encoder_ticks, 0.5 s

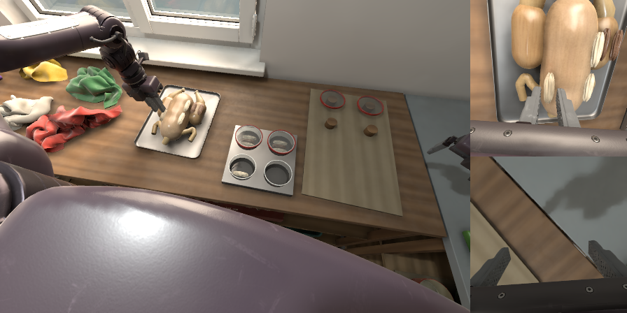R joints 98 60 -118 70 -58 0 131, 580 -500 123, 25 -13 -96, -48 -88 0, 110. L joints 96 68 -116 77 -67 18 107, 484 446 107, 2 -21 -98, 11 -97 21, 21. Torso joints 751. Base. Camera 117 22 663, 44 16 -89, 34 -94 0
3161,2734,704,2848,1385,2052,3534,110,3144,2825,730,2929,1284,2256,3265,21,751,0,0,2048

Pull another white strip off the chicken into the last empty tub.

3161,2734,704,2848,1385,2052,3534,110,3122,2821,732,2933,1306,2249,3274,21,751,0,0,2048
